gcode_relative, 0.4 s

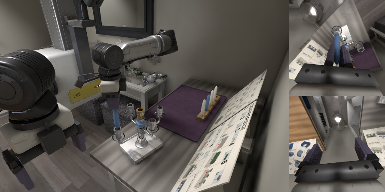R 500 -340 332, 0 0 -100, 0 100 0, 94. L 388 -85 293, 0 1 -100, -65 76 0, 16. Base. Camera 779 -399 593, -55 68 -48, 79 62 -2

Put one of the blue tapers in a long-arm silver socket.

T2 G91 G1 X0.0 Y0.1 Z-8.6 A-0.7 B0.0 C0.0 S11.3
